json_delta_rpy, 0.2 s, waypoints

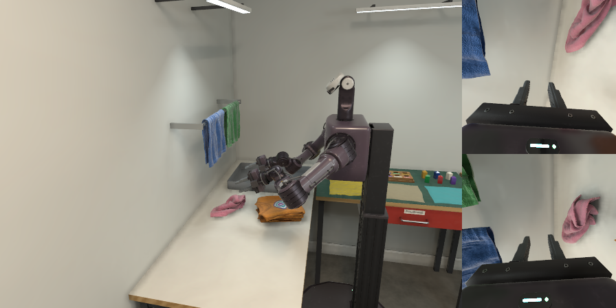R 545 -107 1033, 92 0 -39, -39 0 -92, 37. L 546 113 1032, 92 -1 -40, -40 0 -92, 37. Base. Camera 160 1634 1713, 26 -92 -31, -97 -26 -4

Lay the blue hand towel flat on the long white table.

{"right": {"position": {"x": 12.1, "y": -0.5, "z": 4.4}, "rotation": {"roll": 0.0, "pitch": -6.7, "yaw": 0.0}}, "left": {"position": {"x": 11.9, "y": 1.0, "z": 4.1}, "rotation": {"roll": 0.0, "pitch": -6.7, "yaw": 0.5}}, "base": {"forward": 0.0, "left": -0.1, "turn_left": 0.0}}
